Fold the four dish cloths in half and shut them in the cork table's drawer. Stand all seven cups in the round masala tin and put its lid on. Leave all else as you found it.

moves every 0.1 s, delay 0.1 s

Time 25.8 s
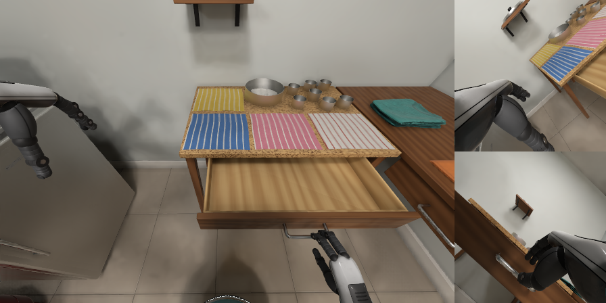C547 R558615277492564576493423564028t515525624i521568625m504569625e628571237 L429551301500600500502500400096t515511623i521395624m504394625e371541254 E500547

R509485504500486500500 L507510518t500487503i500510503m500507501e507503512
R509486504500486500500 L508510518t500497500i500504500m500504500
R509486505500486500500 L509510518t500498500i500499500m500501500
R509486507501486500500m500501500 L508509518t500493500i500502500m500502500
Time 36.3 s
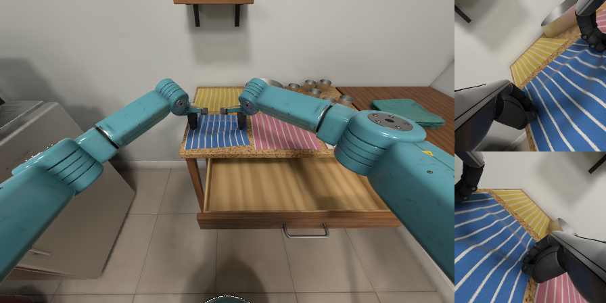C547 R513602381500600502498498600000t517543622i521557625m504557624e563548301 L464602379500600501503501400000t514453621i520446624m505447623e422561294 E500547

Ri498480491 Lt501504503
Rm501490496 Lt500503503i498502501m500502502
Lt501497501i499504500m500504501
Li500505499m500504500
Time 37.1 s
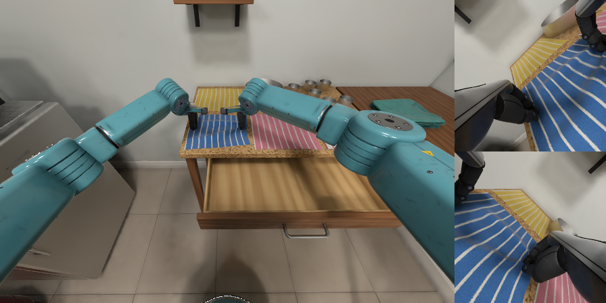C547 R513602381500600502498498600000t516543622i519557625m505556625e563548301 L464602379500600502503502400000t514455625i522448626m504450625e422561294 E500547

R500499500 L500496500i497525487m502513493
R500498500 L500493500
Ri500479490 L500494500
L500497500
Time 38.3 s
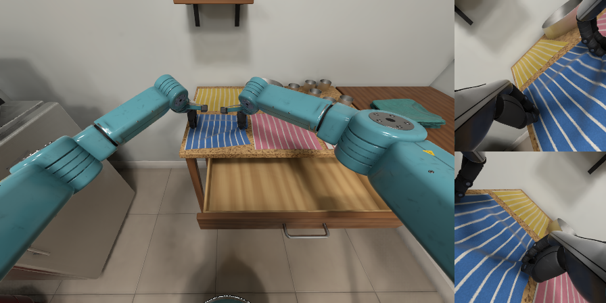C547 R513601381500600502498498600000t518543622i524557625m504556625e563548301 L464600379500600501503501400000t513457624i522451625m504449626e422560294 E500547

Li500499500
Lt501497499i500499500m500501499
Lt501498499
hold
Lt501497499m500501500
Lt501497499i501497501
R500499500 Lt501502500i502493502m500497500
R500498500 L500499500i502495501m500499500
R500496500 L500498500t501510500i501489501m500492500
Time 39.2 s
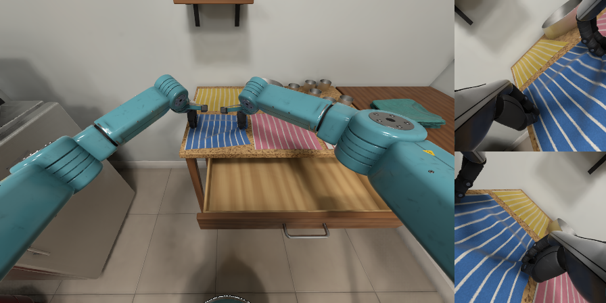C547 R513601381500600502498498600000t518543622i524557625m504556625e563548301 L464600379500600501503501400000t513458623i523450626m503448625e422560294 E500547

R500496500 L500498500t501515500i501486500m500487500
R500497500 L500499500t501518500i501481500
R500497500 Lt501519501i500479500m501486500
R500497500 Lt501518501i499480500m501484500
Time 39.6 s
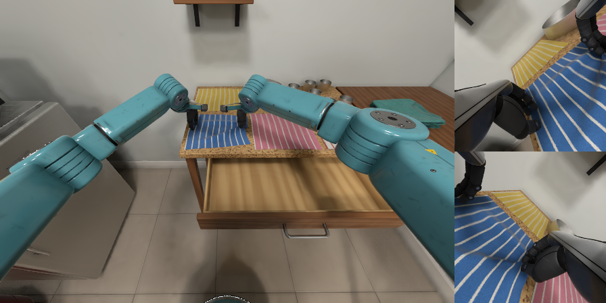C547 R513600381500600502498498600000t518543622i524557625m504556625e563547301 L464599379500600501503501400024t514474623i524434626m503436625e422560294 E500547

R500496500 Lt501514501i498485500m500484500
R500496500 Lm500487500
R500497500 Lm500493500
R500497500 Lt500501500i499500499
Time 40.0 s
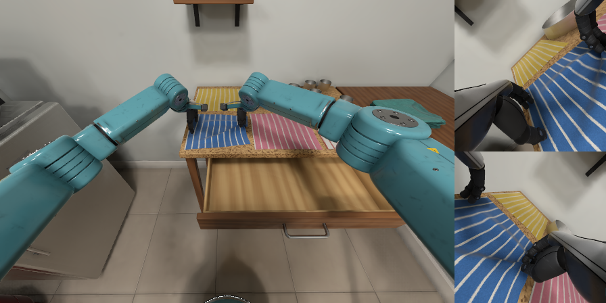C547 R513598381500600502498498600000t518543622i524557625m504556625e563547302 L464599379500600501503501400058t515490624i522416626m504418625e422560294 E500547

R500497500
R500496500
R500496500
R500497500
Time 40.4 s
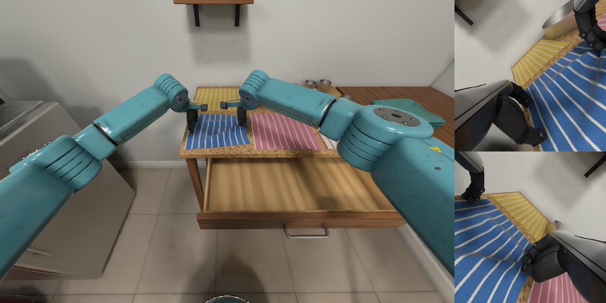C547 R513597381500600502498498600000t518543622i524557625m504556625e563546302 L464599379500600501503501400059t515490624i521417625m504416625e422560294 E500547

R500497500
hold
hold
hold
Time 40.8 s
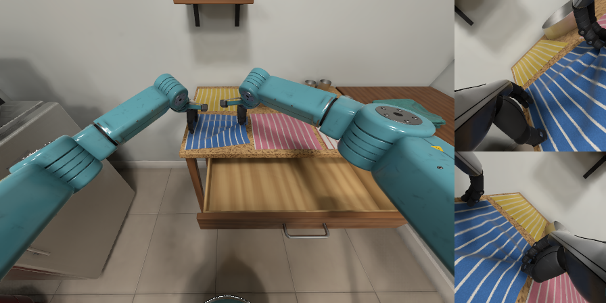C547 R513596381500600502498498600000t518543622i524557625m504556625e563545302 L464599379500600501503501400059t515490624i521417625m504416625e422560294 E500547

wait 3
L500502500
L500505500
L500507500
L500507500
L500505500
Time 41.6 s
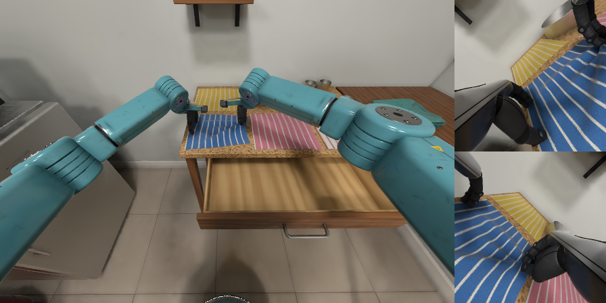C547 R513596381500600502498498600000t518543622i524557625m504556625e563545302 L464601379500600501503501400059t515490624i521417625m504416625e422560294 E500547

L500503500
L500503500
L500504500t501499500
hold
hold
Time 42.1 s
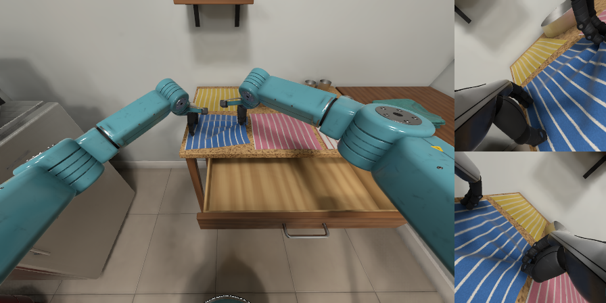C547 R513596381500600502498498600000t518543622i524557625m504556625e563545302 L464602379500600501503501400059t514490624i521417625m504417625e423561294 E500547

Lt501496500i500502500m500501500
Lt501491500i500505500m500503500
Lt501486499i500509499m500505499
Lt501485499
Lt502480498i500510499m500507499
Lt502484498i500506500m500505500
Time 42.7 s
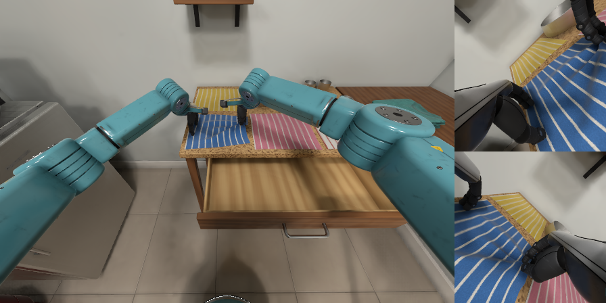C547 R513596381500600502498498600000t518543622i524557625m504556625e563545302 L464602379500600501503501400049t514486624i521425624m504420625e423561294 E500547

Lm500505500
Lt501493499m500504500
L499503501t500498500
Lt500504501i500497501m500501501
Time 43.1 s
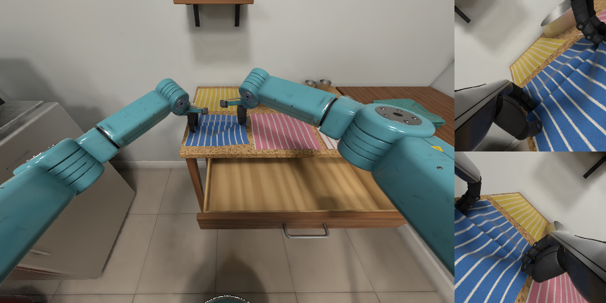C547 R513596381500600502498498600000t518543622i524557625m504556625e563545302 L464602379500600501503501400030t516473623i521431624m504425624e423561294 E500547

Lt500508501i500494501m500499501
Lt499509502i500493501m500498501
Lt499510502i500493501
Lt499509501i500494500
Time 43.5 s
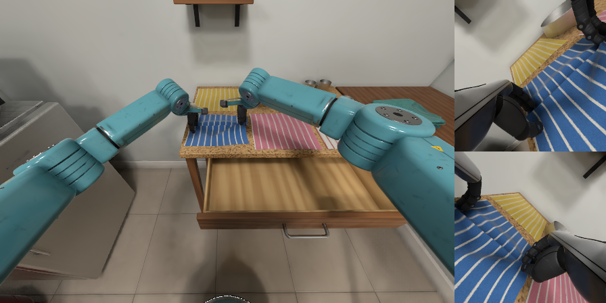C547 R513596381500600502498498600000t518543622i524557625m504556625e563545302 L464602380500600502503502400035t515476624i521427625m504426625e423561294 E500547

Lt499510501i500496500m500498500
Lt499511501m500498500
Lt500511501i500501500
Lt500511501i500502500
Lt500502500i500501500
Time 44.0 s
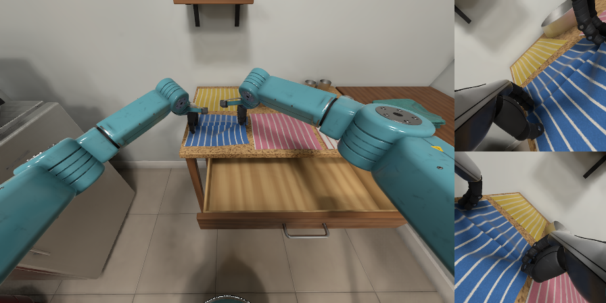C547 R513596381500600502498498600000t518543622i524557625m504556625e563545302 L464602380500600502503502400042t515480624i521423625m504423625e423561294 E500547

Lt500495500i500502500m500502500
Lt501490498i500505499m500504499
Lt501487498i500507499m500505499
Lt501489498
Lt501493499i500502500
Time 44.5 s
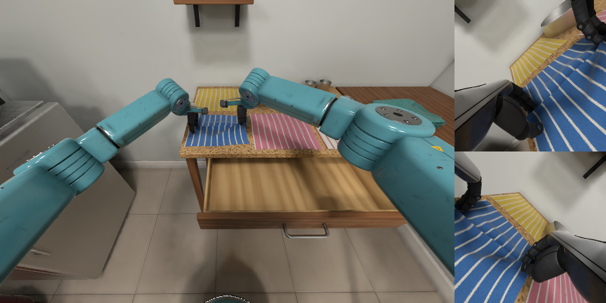C547 R513596381500600502498498600000t518543622i524557625m504556625e563545302 L464602379500600501503501400032t515474623i521429625m504427624e423561294 E500547

Lt500495499i500502500m500502500
Lt500498500i500501500
Lt500494499i500503500m500503500
Lt501493499i500504500m500504500
Lt501486496i500508498m500506499
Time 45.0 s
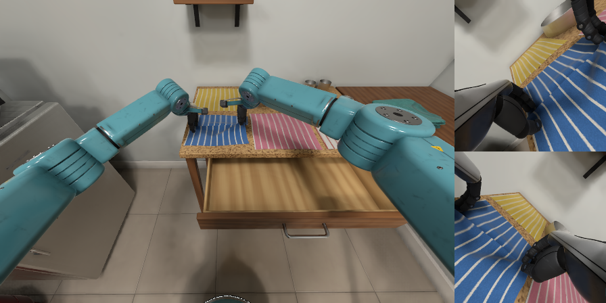C547 R513596381500600502498498600000t518543622i524557625m504556625e563545302 L464602379500600501503501400026t515470623i521431625m504429624e423561294 E500547

Lt501487496i500509498m500506499
Lt500493498i500506498
Lt500498500i500503500
Lt499515505i500495503m500499502
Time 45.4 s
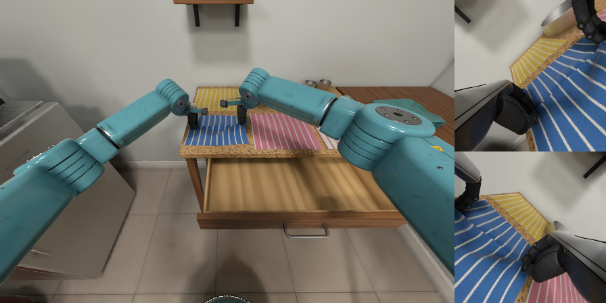C547 R513596381500600502498498600000t518543622i524557625m504556625e563545302 L464602380500600502503502400007t516458620i521439623m504433624e423561294 E500547

Lt499510504i500495502m500499501
Lt500500501i500501500m500502500
Lt501487496i500507498m500505499
Lt502483494i499510497m500507498
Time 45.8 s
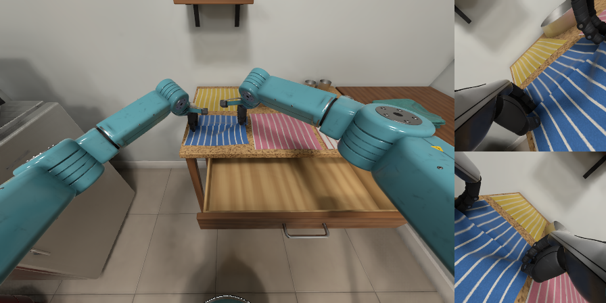C547 R513596381500600502498498600000t518543622i524557625m504556625e563545302 L464602380500600502503502400011t516462623i521439624m504434624e423561294 E500547

hold
Lt501494498i500504499
Lt502488495i500509497m500506498
Lt502487495m501507499
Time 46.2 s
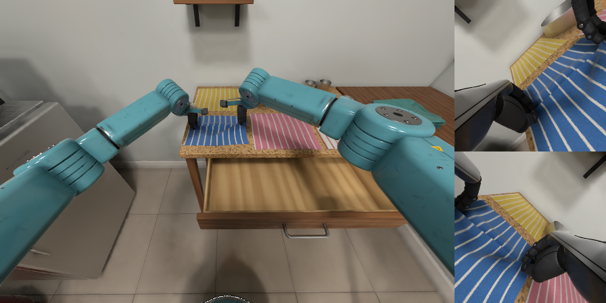C547 R513596381500600502498498600000t518543622i524557625m504556625e563545302 L464602380500600502503502400002t516456621i521442623m504436624e423561294 E500547

Lt502481491i499513495m501509498
Lt502480490i499515494m500507498
Lt503479490i499516494m500507498
Lt503479489i499517493m500507497
Lt503479489
Lt503478489i500518493m501508497
hold
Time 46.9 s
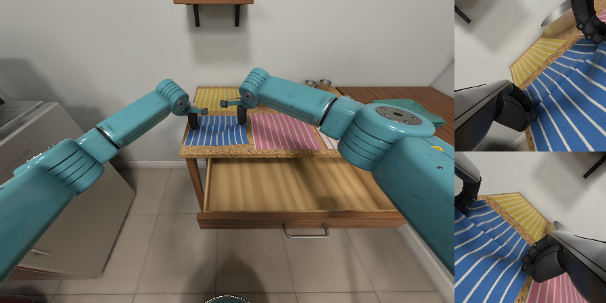C547 R513596381500600502498498600000t518543622i524557625m504556625e563545302 L464602379500600502503502400000t515455621i520441624m504441624e423561294 E500547

hold
Lt502477488i498519492
Lm500506497
hold
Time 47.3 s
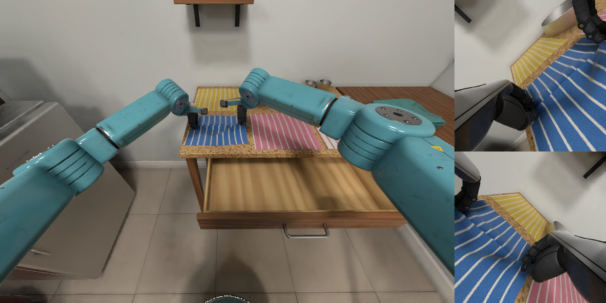C547 R513596381500600502498498600000t518543622i524557625m504556625e563545302 L463602380500600502503502400000t518454621i524442624m505445623e423561294 E500547

Lt501477488m500505498
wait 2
R500499500 L501498499t501476488
R501498500 L501494499
R501498500 L501490500i496519492m500505498
R500498500 L500488500t501476487i495520492
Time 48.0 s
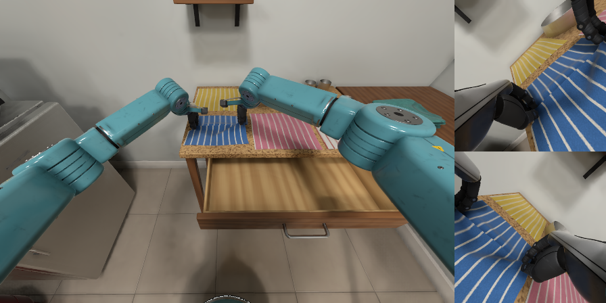C547 R513595381500600502498498600000t518543622i524557625m504556625e564545302 L464601379500600501503501400000t518453622i524442625m505446622e422560294 E500547

R499498500 L500489500m500505498
R500497500 L500490500i496521491
R500496500 L500489500i502522490
R500495500 L500488500t504476487
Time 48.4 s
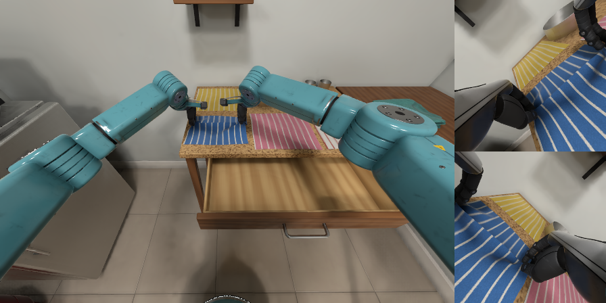C547 R513594380500600502498498600000t518543622i524557625m504556625e564545302 L464597379500600501503501400000t515453622i517440625m504447622e422559295 E500547

R500494499 L500489499
R500492499 L500489499
R500489499 L500489499
R500488498 L500488499
